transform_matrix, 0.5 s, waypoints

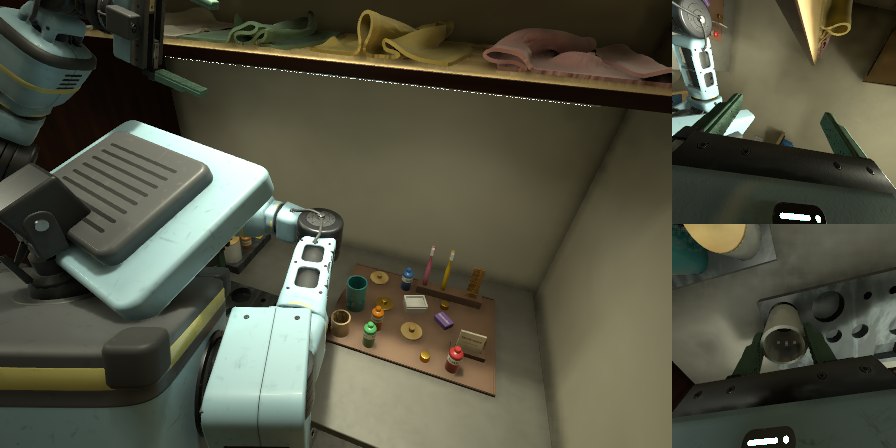R 501 -10 102, 0 0 -100, -36 -93 0, 54. L 355 -129 647, -22 -92 -32, -4 -31 95, 110. Base. Camera -203 -317 734, 82 -2 -57, 0 -100 3
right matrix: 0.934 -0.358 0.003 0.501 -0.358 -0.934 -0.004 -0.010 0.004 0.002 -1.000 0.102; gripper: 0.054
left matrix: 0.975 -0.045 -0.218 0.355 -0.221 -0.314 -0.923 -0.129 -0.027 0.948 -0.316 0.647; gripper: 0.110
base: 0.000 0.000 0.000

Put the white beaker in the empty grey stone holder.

right matrix: 0.934 -0.357 0.003 0.502 -0.357 -0.934 -0.004 -0.010 0.004 0.002 -1.000 0.094; gripper: 0.046
